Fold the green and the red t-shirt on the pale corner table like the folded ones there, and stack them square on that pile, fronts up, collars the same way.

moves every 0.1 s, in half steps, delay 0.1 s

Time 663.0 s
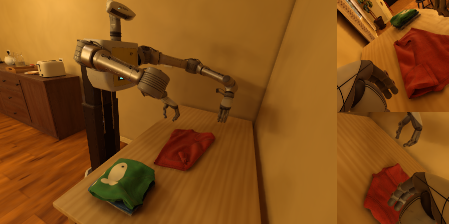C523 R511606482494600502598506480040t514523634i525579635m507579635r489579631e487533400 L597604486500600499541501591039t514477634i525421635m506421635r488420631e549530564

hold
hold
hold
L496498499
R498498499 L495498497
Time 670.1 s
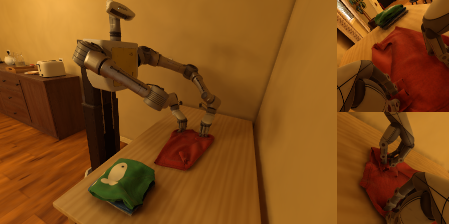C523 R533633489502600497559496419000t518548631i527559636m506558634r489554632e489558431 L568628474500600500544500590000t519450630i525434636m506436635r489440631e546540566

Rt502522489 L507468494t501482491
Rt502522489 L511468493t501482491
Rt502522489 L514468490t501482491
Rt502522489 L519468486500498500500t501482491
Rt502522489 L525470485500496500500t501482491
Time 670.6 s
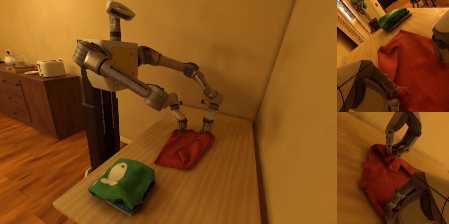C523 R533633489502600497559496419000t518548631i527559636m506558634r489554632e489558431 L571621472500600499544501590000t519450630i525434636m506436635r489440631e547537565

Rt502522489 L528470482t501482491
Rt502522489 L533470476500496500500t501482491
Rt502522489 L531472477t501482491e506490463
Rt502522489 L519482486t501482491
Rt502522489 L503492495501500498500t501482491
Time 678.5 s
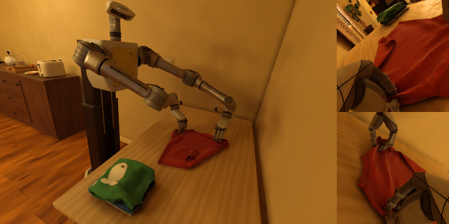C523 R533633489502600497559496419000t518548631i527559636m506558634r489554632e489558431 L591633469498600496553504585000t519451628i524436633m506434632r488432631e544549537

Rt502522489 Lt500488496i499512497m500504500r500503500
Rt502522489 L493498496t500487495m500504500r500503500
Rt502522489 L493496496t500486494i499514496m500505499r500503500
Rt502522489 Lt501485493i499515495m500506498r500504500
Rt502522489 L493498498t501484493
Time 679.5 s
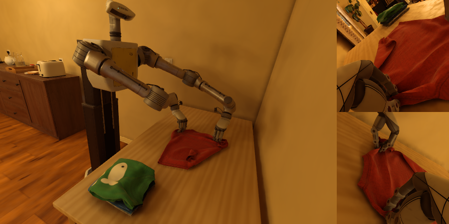C523 R533633489502600497559496419000t518548631i527559636m506558634r489554632e489558431 L590633468498600496553504585000t519451630i524437635m506440633r488440631e544550537

Rt502522489 Lt501482492
Rt502522489 Lt501482491r500501500
Rt502522489 Lt501481491i497518493m500506498r500502500
Rt502522489 Lt501481491
Rt502522489 Lt501480491
Rt502522489 Lt502480490
Rt502522489 Lt502480490i498519492m500506497r500501500
R498494499t502522489 L496492499t502480490
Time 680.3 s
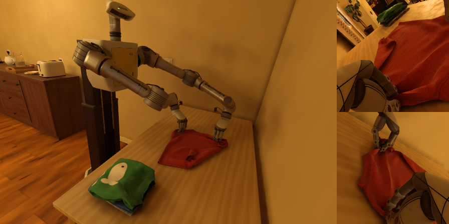C523 R533633489502600497559496419000t518548631i527559636m506558634r489554632e489558431 L590633468498600496553504584000t519451631i524437636m506440634r489443631e544550537

R499482496500498500500t502522489 L495480497502498499500t502480490
R500468492502498501500t502522489e508478485 L495466497501496498500t502480490
R500458492502496501500t502522489 L493456496503496497500t502480490
R500454492502496501500t502522489 L491452496504496499500t502480490
R499452490502496501500t502522489 L492450494502496499500t502480490
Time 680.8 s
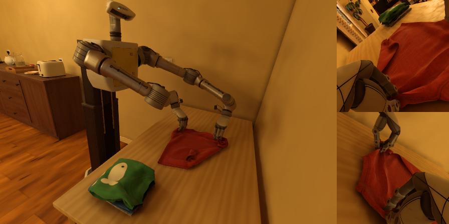C523 R533627488502600498560497420000t518549631i527559636m506558634r489554632e491554427 L590627467499600498551502586000t519451631i524437636m506440634r489444631e546545543

R501456489502496501500t502522489 L493454496502496499500t502480490
R502462491501496502500t502522489 L493462496502496499500t502480490
R499474496t502522489 L495472497t502480490e502484501
R499486496t502522489 Lt502480490e502486493
R498496499t502522489 Lt502480490
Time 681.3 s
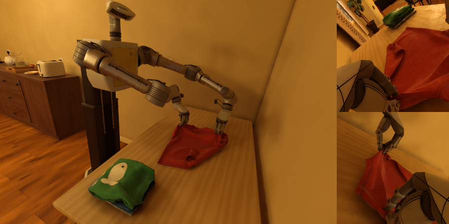C523 R534618486500600499563499422000t518549631i527559636m506558634r489554632e491550424 L589617466500600500549500587000t519451631i524437636m506440634r489444631e548539547

Rt502522489 Lt502480490
Rt502522489 Lt502480490
Rt502522489 Lt502480490
Rt502522489 Lt502480490
R495500497t502522489 Lt502480490
Rt502522489 Lt502480490
Rt502522489 Lt502480490
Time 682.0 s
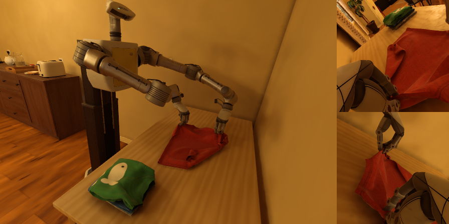C523 R533618486500600499563499422000t518549631i527559636m506558634r489554632e491550423 L589617466499600500549501587000t519451631i524437636m506440634r489444631e548539547

Rt502522489 Lt502480490
Rt502522489 Lt502480490
Rt502522489 Lt502480490
R498494499502498499500t502522489e503490495 L496492499499498498500t502480490
R493472489502494499500t502522489e503478482 L495470497499494498500t502480490
R490446480499490498500t502522489e510446470 L496446495499490496500t502480490
R491432475498486499500t502522489e516420467 L496432493497486497500t502480490
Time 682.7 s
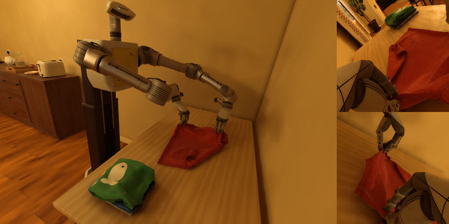C523 R533613484501600499565499424000t518549631i527559636m506558634r489554632e492545420 L589612466501600499545500589000t519451631i524437636m506440634r489444631e549536550

R494430472498484499500t502522489e510424462 L496430495497484497500t502480490
R496432470499486498500t502522489e500440456 L499432496497484497500t502480490
R497434468500486500500t502522489e498432457 L500432494499486496500t502480490
R499434465498486501500t502522489e500412463 L500434494497486497500t502480490
R501432465498486499500t502522489e493422458 L500432494497486497500t502480490
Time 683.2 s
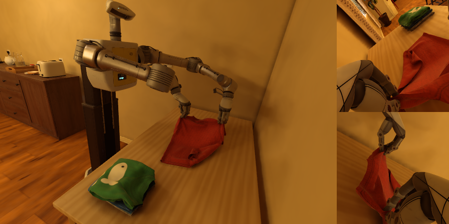C523 R532596476502600499575497434000t518549631i527559636m506558634r489554632e493525410 L589595464504600497533501594000t519451631i524437636m506440634r489444631e550525558

R499432465499486498500t502522489e485440454 L499432498497486497500t502480490
R500432463499484498500t502522489e482446449 L501430496497486497500t502480490
R501432460497482497500t502522489e476446451 L501434498497484497500t502480490
R503430458495480495500t502522489e474444449 L505430496495480495500t502480490
R504430455495478495500t502522489 L504430499495478495500t502480490e497466519
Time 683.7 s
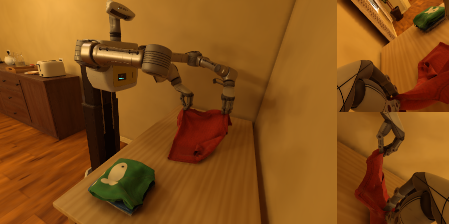C523 R533579466505600497584494446000t518549631i527559636m506558634r489554632e488510398 L591579463508600495519503598000t519451631i524437636m506440634r489444631e550515564

R510424452495478495500t502522489 L504424499492480494500t502480490
R510430447495478495500t502522489i494483492 L504430499494480493500t502480490
R514426446494478493500t502522489e450464439 L508424498494480493500t502480490
R515430442494478493500t502522489i495482492e446472440 L508428498494480493500t502480490
R519430441494478493500t502522489 L508430498492480494500t502480490
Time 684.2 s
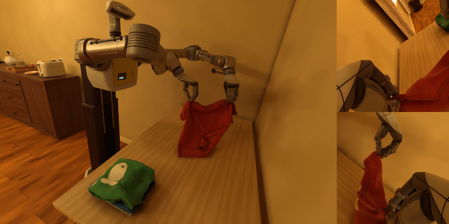C523 R537560453511599493593487464000t519549631i523561636m506557634r489554632e476498383 L593560463514599492501508600000t519451631i525437636m507440634r489444631e548505570

R521432442494478493500t502522489 L508434498492478494500t502480490e494466508
R524436444494478493500t502522489 L508438498495478495500t502480490e494464502
R526442443494478493500t502522489 L508442498494480493500t502480490
R528448444494478493500t502522489 L507448496494480493500t502480490
R531454446492480492500t502522489 L507454496492480494500t502480490
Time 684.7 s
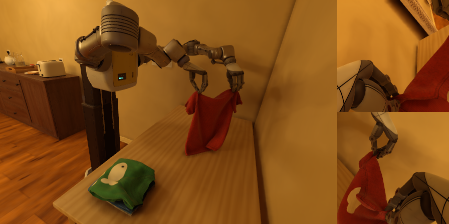C523 R544545438518598490597481484000t519549631i524561636m506557634r489554632e462490372 L596545462521597489483515597000t519451631i525437635m507440634r489444631e546497573

R533458447492482492500t502522489 L509456493490480494500t502480490
R536458449492482492500t502522489e468486482 L509460493490482494500t502480490
R540460448492484492500t502522489 L506462492490482492500t502480490
R543462447489484491500t502522489 L506464492490482492500t502480490
R545466446489484491500t502522489 L508464490490482492500t502480490
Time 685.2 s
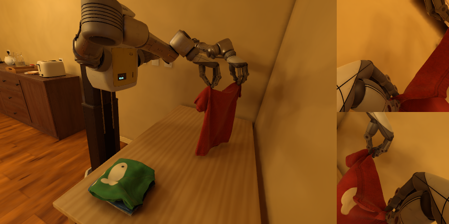C523 R554535424526596485597474502000t519549631i525561636m506557634r489554632e454487367 L599535460528595485468524592000t519451631i525437635m507441634r489444631e546496574

R551466444489482491500t502522489 L508466490490482494500t502480490
R553468444492482492500t502522489 L507470488490482494500t502480490
R555472443492484492500t502522489e500498500 L506474486488482495500t502480490
R557474445491484490500t502522489e505496505 L506474486488482493500t502480490
R562476446489484491500t502522489 L506476486490482492500t502480490
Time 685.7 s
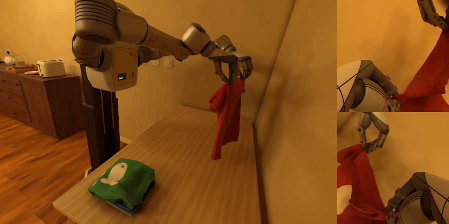C523 R569527409534592482593469519000t519549631i525560636m506557634r489554632e452486366 L602527456535592481455534583000t519451631i525437635m507441634r489444631e547498572

R559480451489484491500t502521489 L507482488492482494500t502480490
R539488468t502521489 L504490491495488495500t502480490
Rt502521489 Lt502480490
R498496501t502522489 L496496501t502480490
R494496502499500498500t502522489 Lt502480490
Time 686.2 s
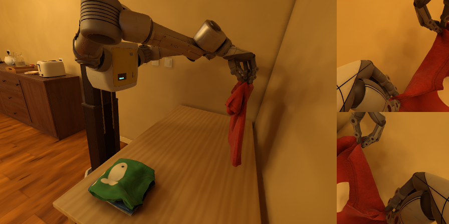C523 R578525402539590480590467527000t519549631i525560636m506557634r489554632e454486368 L604525454539590481449539577000t519451631i525437635m507441634r489444631e548500570

Rt502522489 Lt502480490
Rt502522489 Lt502480490
Rt502522489 Lt502480490
Rt502522489 Lt502480490
Rt502522489 Lt502480490
